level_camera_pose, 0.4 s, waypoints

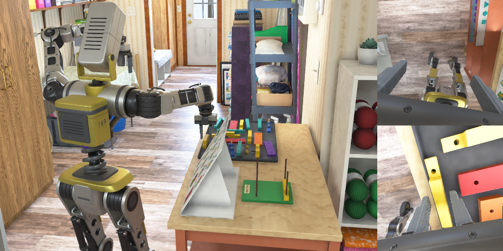R 70 760 1959, 0 100 0, 99 0 -16, 34. L -338 393 1919, 0 100 0, 91 0 -43, 110. Base. Camera 797, -1 34 94, 100 3 0
R517690740500600500599500484034 L415598730500600500591500457110 B500500500

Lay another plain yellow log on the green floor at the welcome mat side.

R518691740500600500599500484034 L416598730
